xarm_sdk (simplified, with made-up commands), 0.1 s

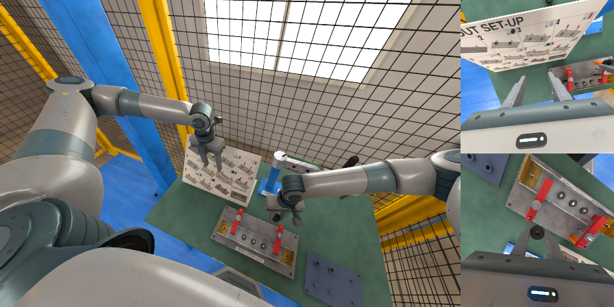R 441 -54 980, 1 0 -100, -35 94 0, 37. L 491 269 1127, 3 -6 -100, -5 -100 6, 58. Base. Camera 130 33 1668, 63 26 -73, 39 -92 0
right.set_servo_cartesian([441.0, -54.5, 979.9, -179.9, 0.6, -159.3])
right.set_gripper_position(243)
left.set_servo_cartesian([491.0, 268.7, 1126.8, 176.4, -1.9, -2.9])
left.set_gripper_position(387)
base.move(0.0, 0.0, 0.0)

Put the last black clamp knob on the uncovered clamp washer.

right.set_servo_cartesian([397.9, -81.5, 991.8, -179.9, 0.1, -142.3])
right.set_gripper_position(179)
left.set_servo_cartesian([558.4, 238.2, 1141.4, 175.7, -4.5, -18.8])
